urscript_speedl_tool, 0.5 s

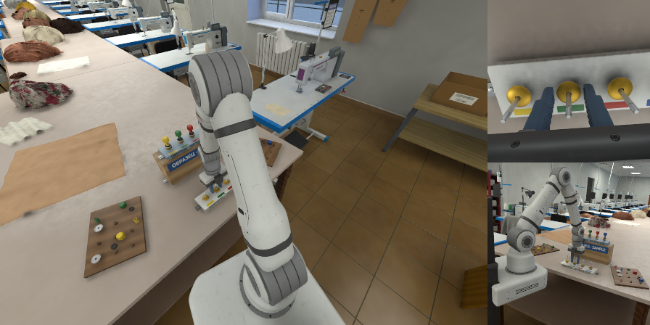R -127 685 486, 0 100 0, 71 0 71, 35. Base. Camera 730, 0 73 69, 100 0 0

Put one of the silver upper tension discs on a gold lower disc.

speedl(in_tool([0.009, -0.072, -0.138, 0.00, 0.00, 0.00]), a=5)
rq_move(173)
set_base([0.000, 0.000, 0.000])
